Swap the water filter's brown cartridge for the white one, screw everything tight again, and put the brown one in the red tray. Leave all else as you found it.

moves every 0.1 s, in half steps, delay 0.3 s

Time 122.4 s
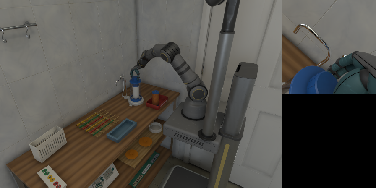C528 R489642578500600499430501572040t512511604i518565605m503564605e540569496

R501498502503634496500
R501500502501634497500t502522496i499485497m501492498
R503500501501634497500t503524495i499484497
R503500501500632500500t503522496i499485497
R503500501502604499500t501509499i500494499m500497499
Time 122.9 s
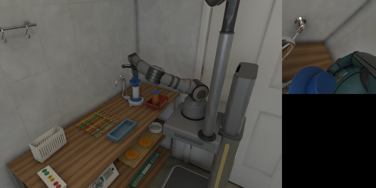C528 R489642578499600500525500597041t512511605i518564605m503564605e519595480

R503500501499566498500t500499500i501500500m499500500
R503500501499530498500i500501500m499501500
R503500501498512501500t501499500i500502500m500502500
Rt501499500i499502500m500502500
Rt501496500i500505500m500505500
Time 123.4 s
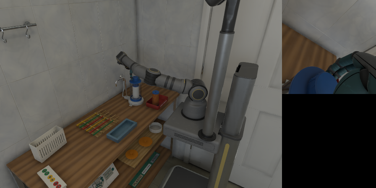C528 R489642578501600501587499549044t511509605i518566605m503565605e517607503

Rt502491500i500509500m500510500
Ri500509500m500510500
Rt501496500
hold
R500498500500494500500t500501500
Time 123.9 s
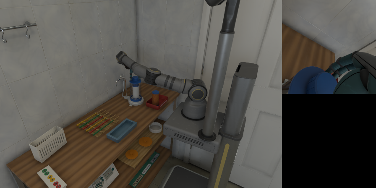C528 R490642578500600501588499548057t512503605i518573606m503573606e518607503

R500498500500486500500
R498498501500456500500e487498439
R498500501500418500500
R500498500500390500500
R502498499502380499500
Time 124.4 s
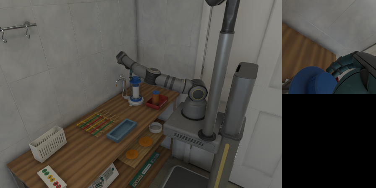C528 R489642578500600501585500553063t513501605i518577605m503577605e517607502

R503500501502378499500e529422425
R501500502502378499500
R503500501502378499500
R502502499500376500500e589368545
R502502499500376500500
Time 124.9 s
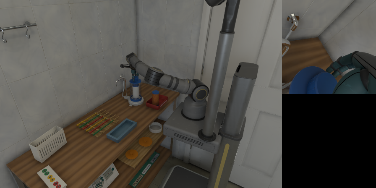C528 R489642578499600500517500599063t513501605i518577605m503577605e518597481

R500498500502376499500
R498492501503376501500e578448601
R499490503502376504500t500501500i500499500m500498500e546488596
R499494503499376503500t500505500i500496500m500495500
R499496503499376503500t500502500i500499500m500499500
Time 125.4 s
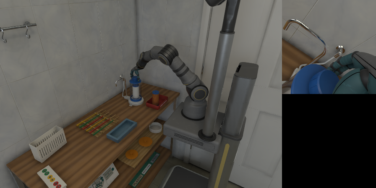C528 R489643578501600499430501571063t513501605i518577605m503577605e537571491

R501500502498376501500t500506500i500497500m500499500
R503500501498376501500t500501500i500499500m500499500
R505502502498378501500t500504500i500497500
R505502502498384501500t500512500i500492500m501494500
R505502502498412501500t500504500i500496500
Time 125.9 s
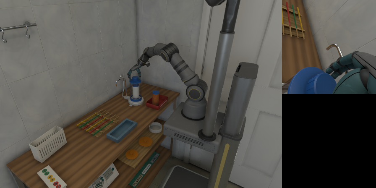C528 R488642578500600500401500484056t513505605i518574605m503575605e542574512

R504502500t500498500i500496500m500495500
R501502497499490498500i500495500m500495500
R501500497499506498500t499497500i500500499m500495500
R500500500500510500500i500501500m500495500
R501498502500508500500i500499500m500499500
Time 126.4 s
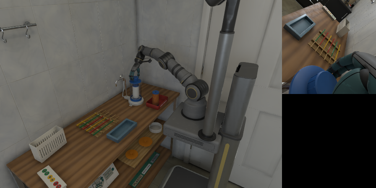C528 R489642578499600499433499426047t513509605i518568606m504568605e541593530

R501500502500510500500t500509500i500493500m500497499
R501500502500512500500t501517498i500487498m500494498
R501500502500540500500t501522496i500485497m500492498e494460464
R499498503500580500500
R499498503502614499500t502522496i499484497m500490498
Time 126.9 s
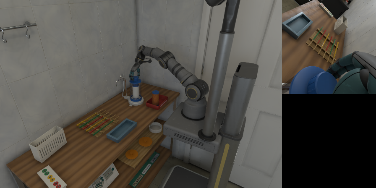C528 R489642577500600499427499431042t513510605i518565605m504566605e541590528

R499498503502628499500
R501500502500632500500
R502500504500632500500e509446399
R504500503500632500500
R504502503501634497500e464496397
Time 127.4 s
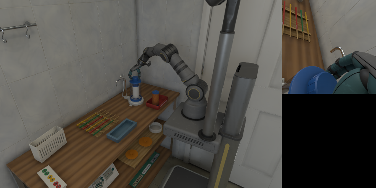C528 R489642578500600500400500493041t513511605i518564605m504564605e541576515

R505504504501634497500
R505502504502632499500
R504500503502632499500e387626402
R501498502504632498500
R501498502503634496500
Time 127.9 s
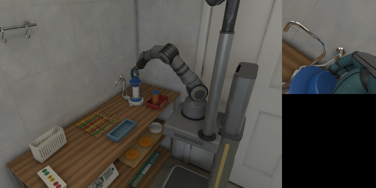C528 R489642578500600499443501582041t513511605i519564605m503565605e538571492

R501498502501634497500
R503500501501634497500
R503500501500634500500t501521496i499485497
R504500500500610500500t501510499i499493499m500496499
R504500500500574500500t501500500i501500500m500499500
